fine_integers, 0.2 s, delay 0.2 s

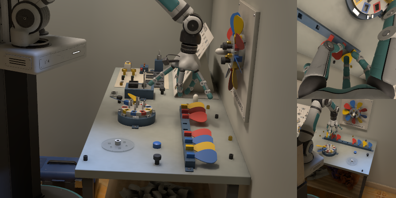R 590 197 109, -9 -4 -100, -12 99 -3, 28, tips 0 -22 147, 112 -37 129, 13 18 147, -13 18 146, -113 -37 129. Camera 1183 -1358 614, -40 86 -31, 90 43 3
59032,19685,10900,1758,-30424,498,2802,0,-2169,14699,11249,-3656,12942,1310,1793,14670,-1309,1786,14613,-11270,-3686,12905

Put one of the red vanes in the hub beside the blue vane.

60528,20360,5871,6253,-29717,339,2833,0,-2165,14703,11323,-3720,12871,1305,1747,14584,-1326,1824,14603,-11274,-3695,12897
